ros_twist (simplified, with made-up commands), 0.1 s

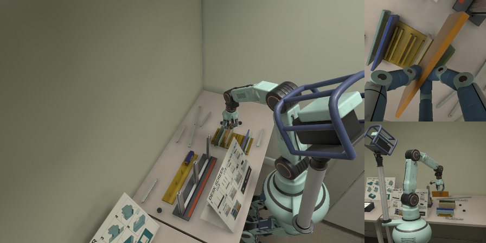R 296 -254 202, 2 -1 -100, 98 -19 2, 4, tips 0 -14 146, 6 5 144, -6 5 144. Base. Camera 229 728 1266, 24 -65 -72, -96 -27 -8

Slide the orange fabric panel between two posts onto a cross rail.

twist: {linear: {x: 0.076, y: 0.162, z: 0.138}, angular: {x: 0.00, y: 0.00, z: 0.00}}
gripper: {position: 0.000}
thumb: {thumb_x: 0.000, thumb_y: 0.000, thumb_z: 0.000}
index: {index_x: 0.000, index_y: 0.000, index_z: 0.000}
middle: {middle_x: 0.000, middle_y: 0.000, middle_z: 0.000}
cmd_vel: {linear: {x: 0.000, y: 0.000}, angular: {z: 0.00}}
